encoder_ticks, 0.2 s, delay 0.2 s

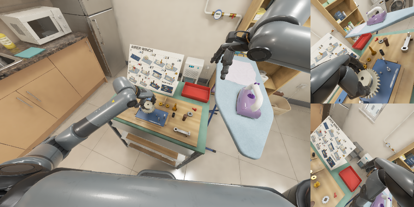R joints 76 96 -59 131 78 -70 60, 541 -239 353, 0 0 -100, 100 0 0, 96, tips 17 -13 122, 29 106 123, 6 107 125, -18 107 121. L joints 19 41 -34 126 42 -73 10, 498 78 113, 0 -2 -100, -69 72 -1, 46, tips 17 -16 123, 26 -78 125, 6 -78 125, -13 -42 57. Torso joints 726. Camera 125 6 613, 61 5 -79, 8 -100 0
2914,3138,1372,3542,2937,1251,2731,96,17,-13,122,29,106,123,6,107,125,-18,107,121,2265,2514,1665,3482,2530,1220,2165,46,17,-16,123,26,-78,125,6,-78,125,-13,-42,57,726

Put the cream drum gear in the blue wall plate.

2914,3139,1372,3543,2937,1251,2732,96,17,-13,122,29,106,124,6,107,125,-18,107,121,2252,2517,1659,3485,2516,1233,2159,31,19,-35,120,25,-68,124,6,-68,123,-13,-41,58,726
